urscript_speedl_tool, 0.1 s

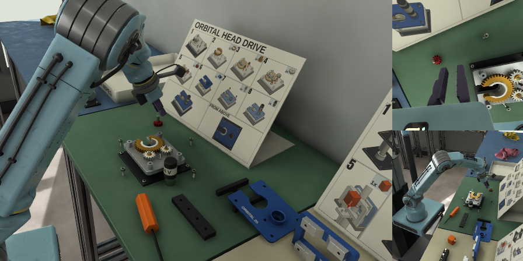R -70 456 846, 37 90 22, 51 -1 -86, 18. Base. Camera 542, 3 52 85, 100 -5 0

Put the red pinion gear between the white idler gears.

speedl(in_tool([0.053, -0.136, 0.068, 0.24, -0.03, -0.57]), a=5)
rq_move(190)
set_base([0.000, 0.000, 0.00])
